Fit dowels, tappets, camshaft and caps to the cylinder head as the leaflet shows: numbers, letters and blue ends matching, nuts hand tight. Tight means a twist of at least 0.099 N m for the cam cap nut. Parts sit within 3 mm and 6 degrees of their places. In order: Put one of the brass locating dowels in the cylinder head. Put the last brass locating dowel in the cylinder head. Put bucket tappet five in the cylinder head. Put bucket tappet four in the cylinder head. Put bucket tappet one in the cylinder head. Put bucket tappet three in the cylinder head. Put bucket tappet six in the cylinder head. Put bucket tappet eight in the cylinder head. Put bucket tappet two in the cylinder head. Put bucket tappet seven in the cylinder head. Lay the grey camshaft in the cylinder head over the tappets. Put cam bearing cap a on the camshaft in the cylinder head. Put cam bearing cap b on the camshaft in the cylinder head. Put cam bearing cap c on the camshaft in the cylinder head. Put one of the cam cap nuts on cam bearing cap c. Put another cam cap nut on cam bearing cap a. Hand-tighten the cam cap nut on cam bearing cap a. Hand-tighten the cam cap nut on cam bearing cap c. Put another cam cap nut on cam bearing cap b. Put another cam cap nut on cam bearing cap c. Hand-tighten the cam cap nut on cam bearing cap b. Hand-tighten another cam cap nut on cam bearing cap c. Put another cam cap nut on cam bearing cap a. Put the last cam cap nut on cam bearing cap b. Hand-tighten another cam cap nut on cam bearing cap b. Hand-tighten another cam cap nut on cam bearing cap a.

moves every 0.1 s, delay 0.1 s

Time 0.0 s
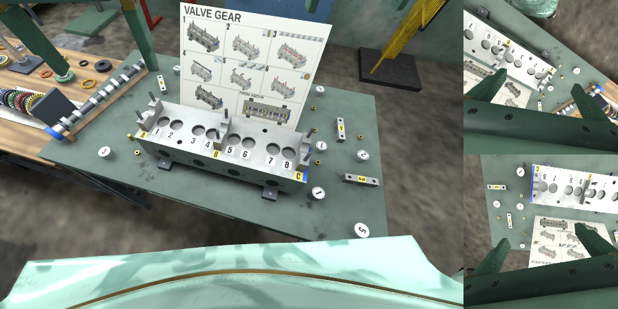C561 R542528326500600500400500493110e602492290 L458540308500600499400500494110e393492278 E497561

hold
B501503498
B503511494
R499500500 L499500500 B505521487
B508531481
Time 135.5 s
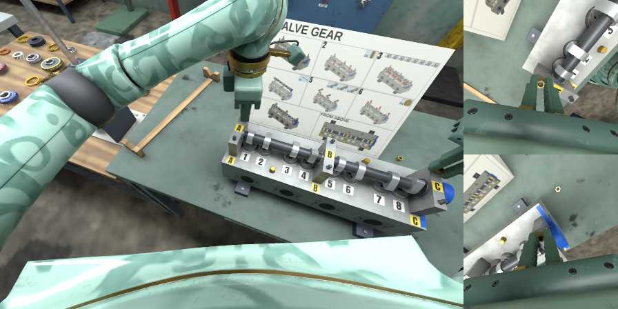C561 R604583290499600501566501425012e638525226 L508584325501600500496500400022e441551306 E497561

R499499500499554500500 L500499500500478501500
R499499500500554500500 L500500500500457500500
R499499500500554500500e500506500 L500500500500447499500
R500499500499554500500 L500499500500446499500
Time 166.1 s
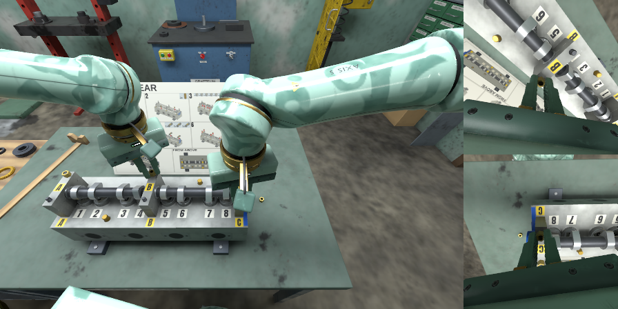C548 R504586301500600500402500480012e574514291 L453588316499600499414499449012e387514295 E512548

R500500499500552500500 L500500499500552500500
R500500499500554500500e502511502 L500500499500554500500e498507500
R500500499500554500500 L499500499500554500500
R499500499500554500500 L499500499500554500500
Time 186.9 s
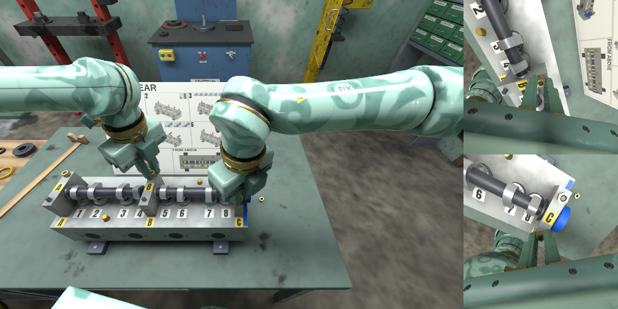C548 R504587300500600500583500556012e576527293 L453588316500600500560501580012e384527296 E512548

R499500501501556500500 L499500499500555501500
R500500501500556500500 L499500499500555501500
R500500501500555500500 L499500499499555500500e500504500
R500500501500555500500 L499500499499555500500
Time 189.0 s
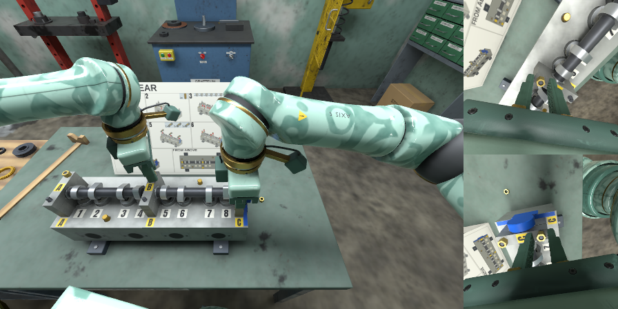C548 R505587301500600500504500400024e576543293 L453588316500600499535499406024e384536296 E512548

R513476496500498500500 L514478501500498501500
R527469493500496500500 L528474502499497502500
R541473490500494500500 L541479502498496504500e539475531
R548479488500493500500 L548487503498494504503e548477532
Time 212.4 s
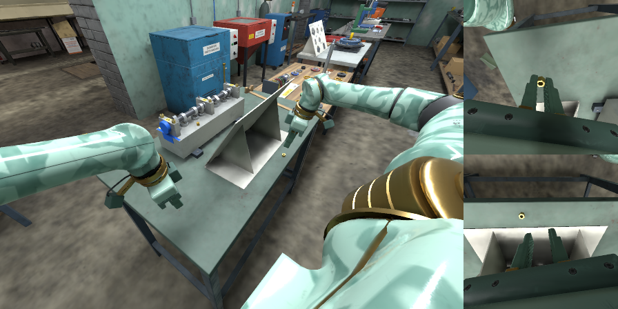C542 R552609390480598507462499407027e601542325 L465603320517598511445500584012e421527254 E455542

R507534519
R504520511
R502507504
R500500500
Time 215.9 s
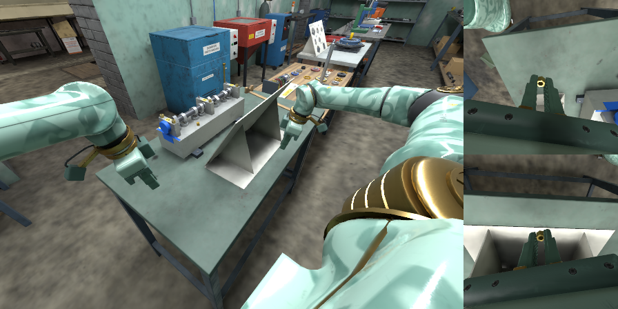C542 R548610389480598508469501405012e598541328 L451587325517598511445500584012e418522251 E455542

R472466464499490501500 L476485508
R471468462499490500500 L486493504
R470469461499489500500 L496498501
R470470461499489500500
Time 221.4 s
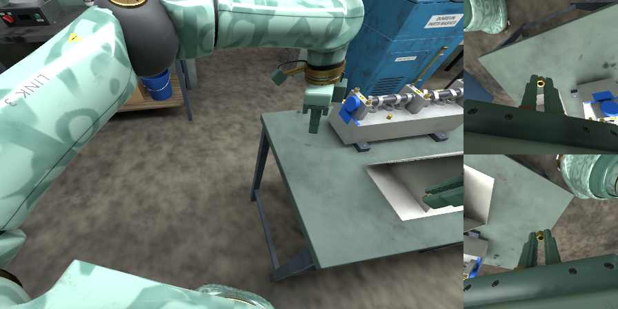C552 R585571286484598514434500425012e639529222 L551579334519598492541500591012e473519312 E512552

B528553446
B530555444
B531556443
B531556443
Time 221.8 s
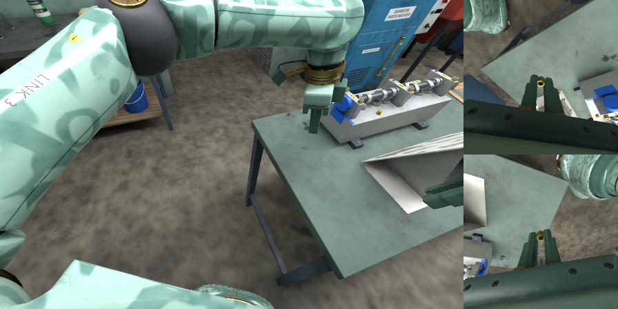C552 R585571286484598514434500425012e640529222 L551579334519598492541500591012e473519311 E512552

B531556442
B531557441
B531557442
B530556444
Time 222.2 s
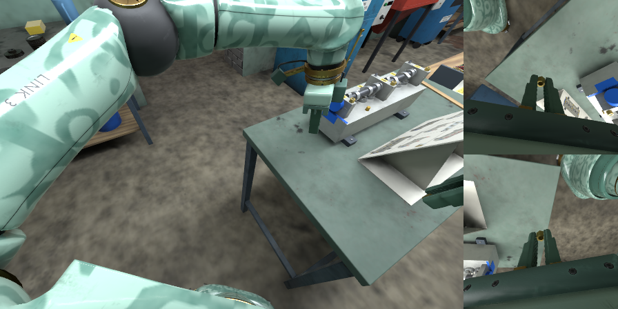C552 R585571286484598514434500425012e640529222 L551579334519598492541500591012e473519311 E512552

B529554445
B529552447
B527550449
B525547452
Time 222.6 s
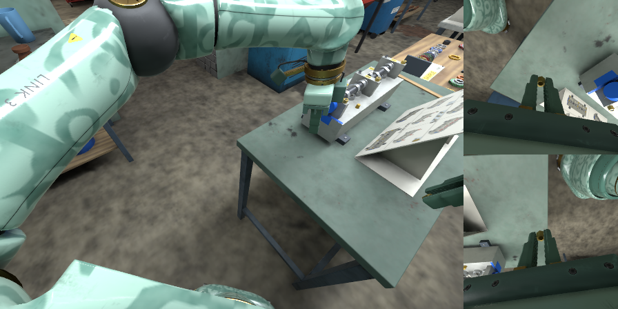C552 R585571286484598514434500425012e639529222 L551579334519598492541500591012e473519311 E512552

B523544456
B522540459
B520536463
B517533467
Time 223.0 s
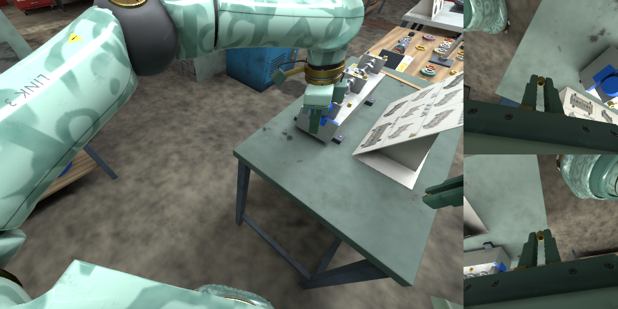C552 R585571286484598514434500425012e639529222 L551579334519598492541500591012e473519312 E512552

B514529471
B512523476
B509518482
B507513487
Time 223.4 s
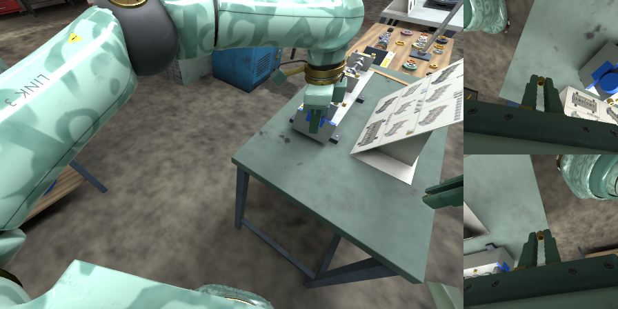C552 R585571286484598514434500425012e638529221 L551579334519598492541500591012e473519313 E512552

B504508492
B502504496
B501504497
B503507495
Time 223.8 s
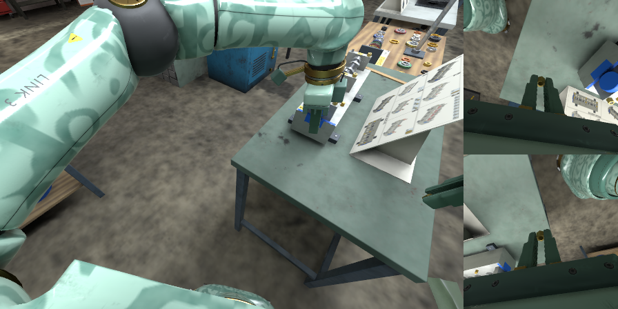C552 R585571286484598514434500425012e637529221 L551579334519598492541500591012e472519314 E512552

B505513491
B508518486
B510523482
B512528478
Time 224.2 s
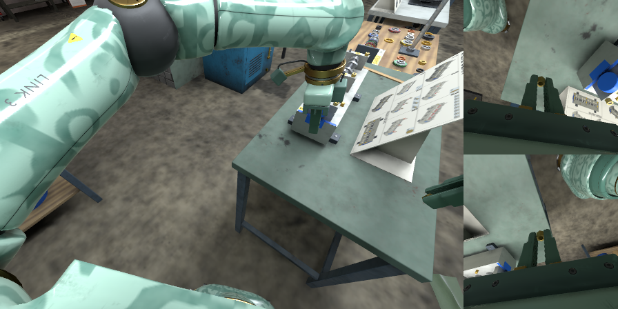C552 R585571286484598514434500425012e638529221 L551579334519598492541500591012e473519313 E512552

B514533474
B516537471
B518542468
B520546465
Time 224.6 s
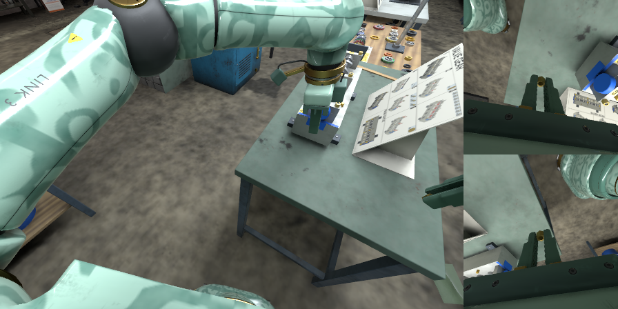C552 R585571286484598514434500425012e639529221 L551579334519598492541500591012e473519312 E512552

B522550462
B524553459
B525556456
B526559454
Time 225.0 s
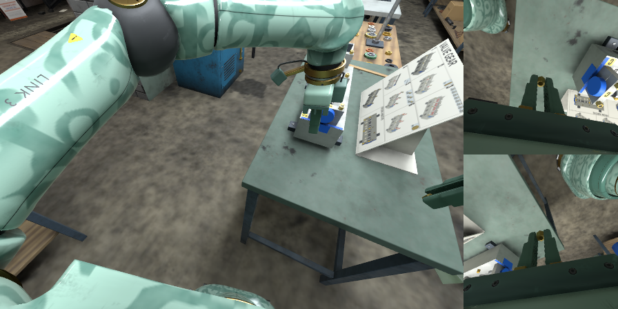C552 R585571286484598514434500425012e640529222 L551579334519598492541500591012e473519312 E512552

B528562452
B529564451
B530565450
B530566448
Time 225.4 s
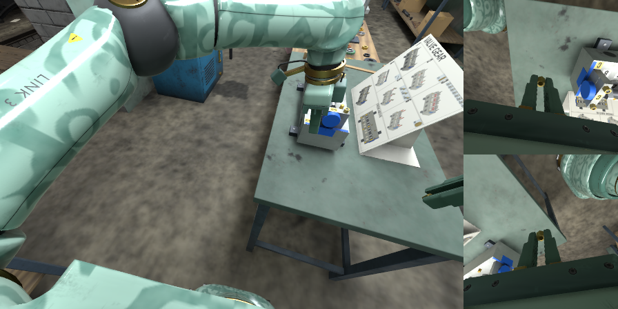C552 R585571286484598514434500425012e640529221 L551579334519598492541500591012e474519311 E512552

B530568447
B531568448
B531568448
B531567448
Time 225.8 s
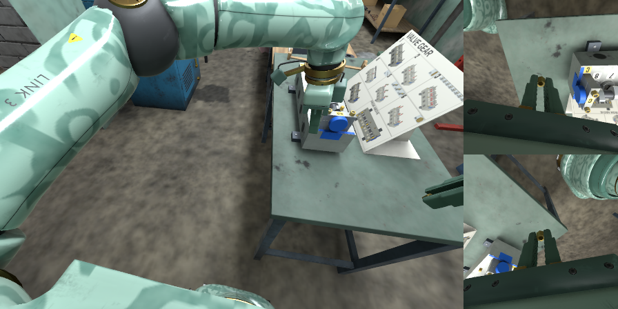C552 R585571286484598514434500425012e640529222 L551579334519598492541500591012e474519311 E512552

B531567447
B530566449
B529564450
B528562452
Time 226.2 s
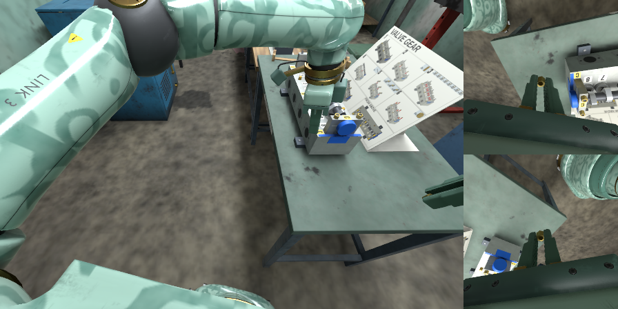C552 R585571286484598514434500425012e640529221 L551579334519598492541500591012e474519311 E512552

B527560454
B526558455
B525555457
B523551461
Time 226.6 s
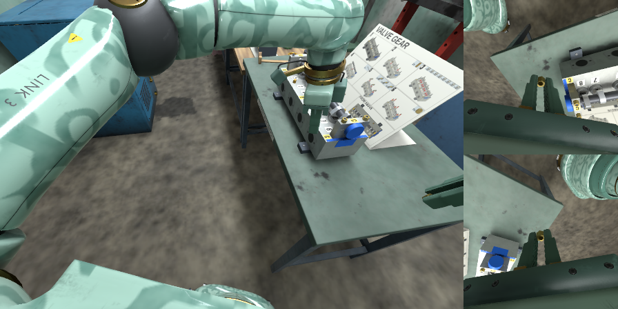C552 R585571286484598514434500425012e640529221 L551579334519598492541500591012e474519311 E512552

B521547464
B519543467
B517539470
B515535473
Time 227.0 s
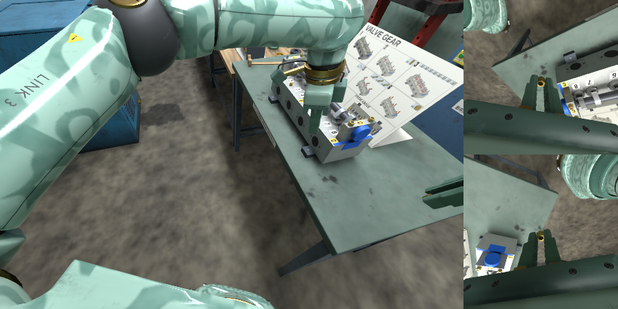C552 R585571286484598514434500425012e639529221 L551579334519598492541500591012e473519312 E512552

B513531476
B510525480
B508520485
B506515489
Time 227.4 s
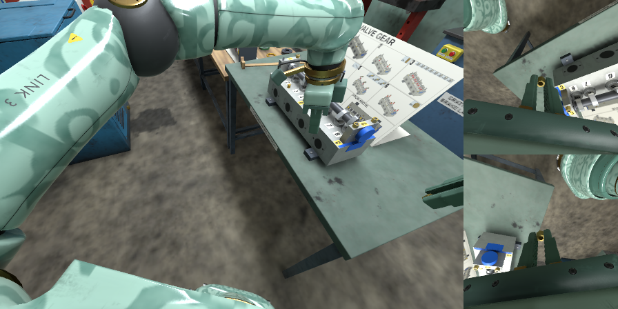C552 R585571286484598514434500425012e638529221 L551579334519598492541500591012e473519313 E512552

B504510492
hold
B501502498
B503502497
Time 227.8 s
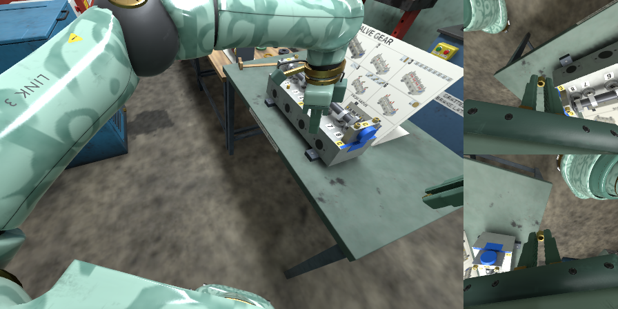C552 R585571286484598514434500425012e637529221 L551579334519598492541500591012e473519314 E512552

B505503495
B508505492
B510507489
B512508486
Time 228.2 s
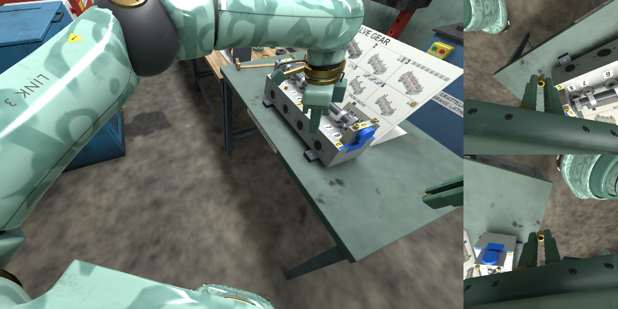C552 R585571286484598514434500425012e637529221 L551579334519598492541500591012e472519313 E512552

B514510484
B517512481
B519513479
B520514477
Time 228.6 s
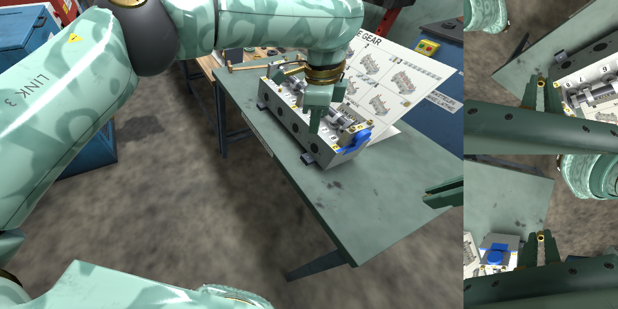C552 R585571286484598514434500425012e637529221 L551579334519598492541500591012e472519312 E512552

B522515475
B523516473
B525517472
B526518471
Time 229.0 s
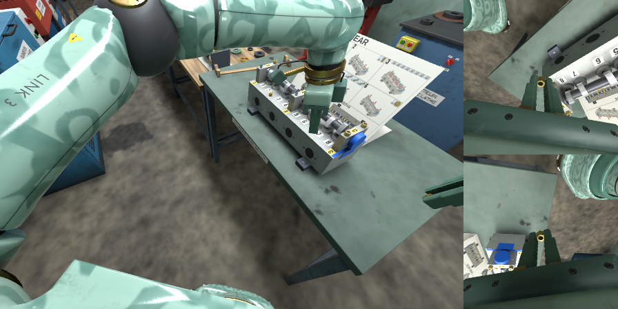C552 R585571286484598514434500425012e637529221 L551579334519598492541500591012e472519312 E512552

B527518470
B528519469
B528519468
B529519468
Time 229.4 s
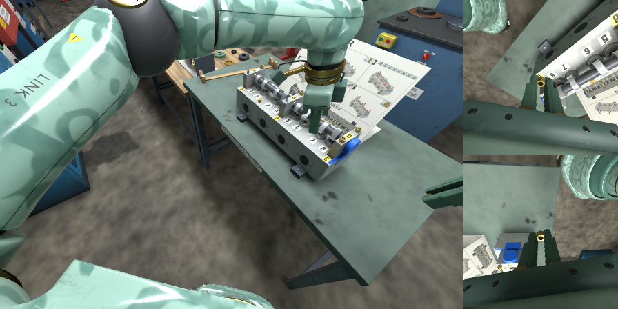C552 R585571286484598514434500425012e638529221 L551579334519598492541500591012e472519312 E512552

B529520468
B528520468
B528519468
B528519469
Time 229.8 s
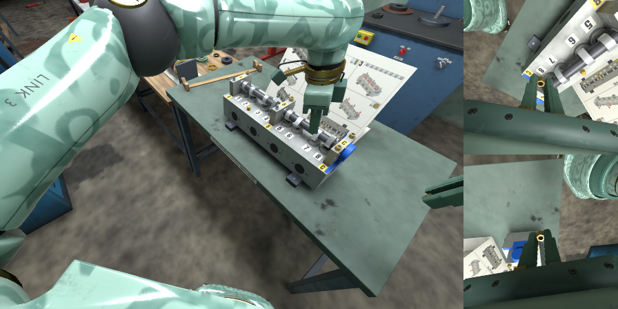C552 R585571286484598514434500425012e638529221 L551579334519598492541500591012e472519312 E512552

B527519469
B526518470
B525517472
B524516474
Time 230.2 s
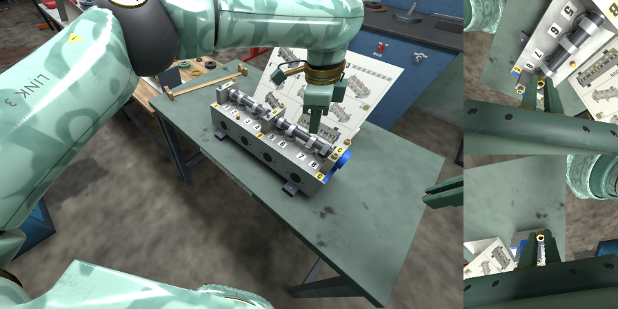C552 R585571286484598514434500425012e638529221 L551579334519598492541500591012e472519312 E512552

B523515475
B521514477
B519513479
B517512481
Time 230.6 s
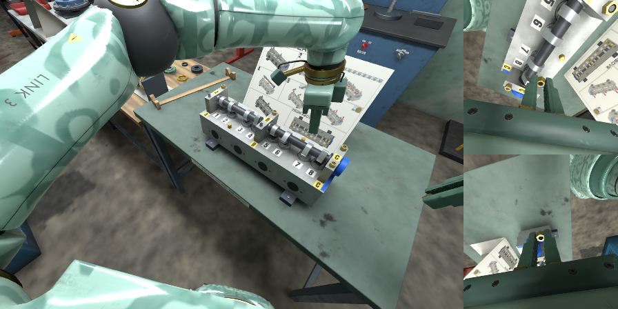C552 R585571286484598514434500425012e637529221 L551579334519598492541500591012e472519312 E512552

L500499499 B515511483
B512509485
B510507488
B508505491
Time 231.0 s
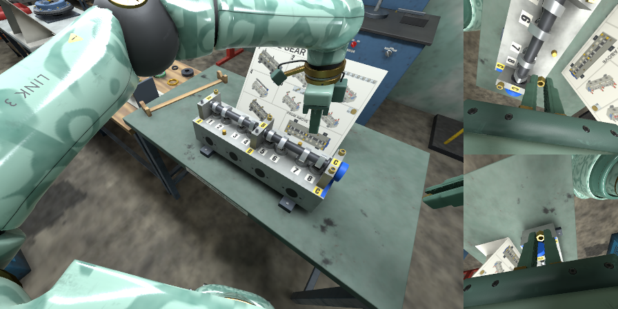C552 R585571286484598514434500425012e637529221 L551579334519598492541500591012e472519313 E512552

B506504494
B503503496
hold
hold
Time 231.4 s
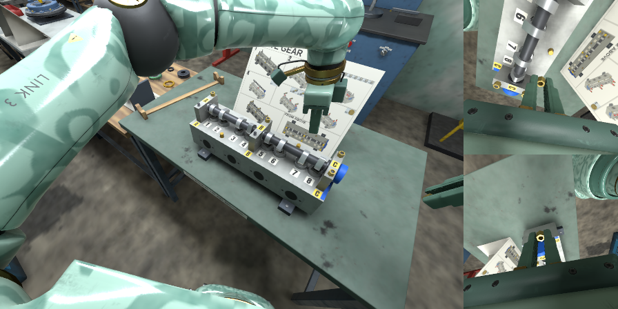C552 R585571286484598514434500425012e637529221 L551579334519598492541500591012e472519313 E512552

hold
hold
hold
hold
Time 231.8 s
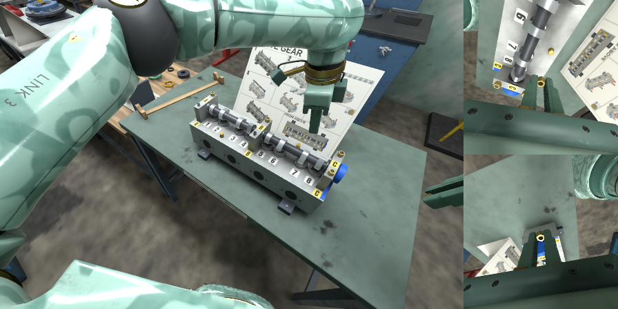C552 R585571286484598514434500425012e637529221 L551579334519598492541500591012e472519314 E512552

hold
R485494511 L484493507500501500500
R469490524500499500500 L466487515500503500500
R458492532500498500500 L454488521500504500500
R455496533 L451492523500504500500
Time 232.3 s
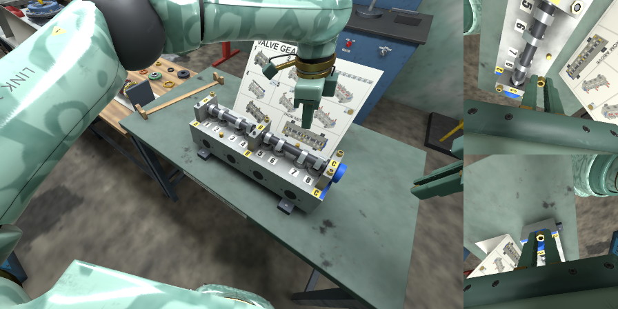C552 R579569291484598514434500425012e635526231 L544577337519598492543499590012e465517316 E512552

R456498533501499500500 L452494522500504500500e460497508
R457500533501498500500 L451496521499505501500e463498505
R456502533 L450498522499505501500e464500503
R455503533501499501500 L450499523500504501500
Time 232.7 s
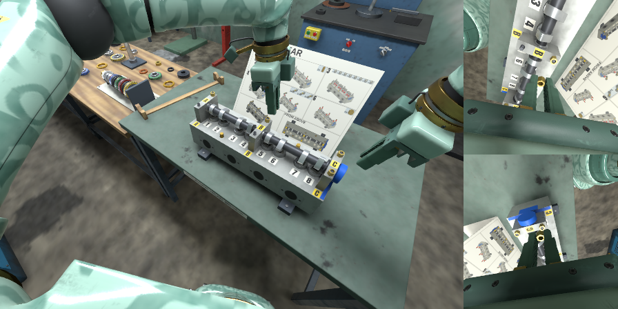C552 R560568305485598513436500423012e627521255 L524574347519598490549499587012e449517320 E512552

R456504534501499501500e464497544 L451500522500504501500
R456505534501499501500e462497540 L451500522500504500500
R456506533501498500500 L451502522500504500500
R457508533 L452504522500504501500
